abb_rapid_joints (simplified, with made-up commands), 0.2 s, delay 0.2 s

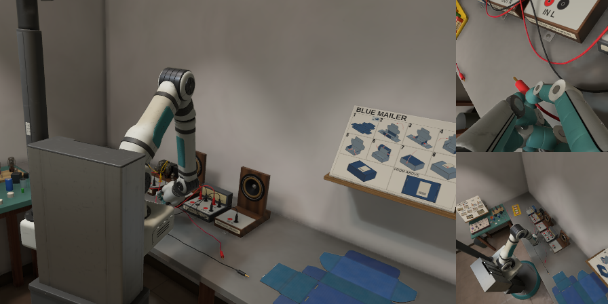R joints 5 38 131 113 46 21, 540 126 93, 46 62 -63, -48 -42 -77, 24, tips 0 24 109, 3 -3 140, -16 -18 82, -9 7 144, -15 -6 146. Torso joints 704. Base. Camera -720 -542 787, 91 29 -30, 33 -94 9
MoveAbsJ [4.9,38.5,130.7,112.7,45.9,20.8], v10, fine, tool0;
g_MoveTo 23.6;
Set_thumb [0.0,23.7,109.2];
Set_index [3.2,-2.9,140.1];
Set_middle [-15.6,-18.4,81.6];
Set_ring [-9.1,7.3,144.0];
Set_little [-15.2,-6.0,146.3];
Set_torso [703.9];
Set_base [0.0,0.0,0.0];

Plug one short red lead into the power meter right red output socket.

MoveAbsJ [4.5,31.2,134.5,112.9,40.6,6.3], v150, fine, tool0;
g_MoveTo 8.8;
Set_thumb [0.0,28.3,99.9];
Set_index [-8.0,3.3,130.9];
Set_middle [-12.2,-16.5,92.8];
Set_ring [1.6,-1.4,136.2];
Set_little [-13.8,-5.3,145.5];
Set_base [0.1,0.2,0.0];
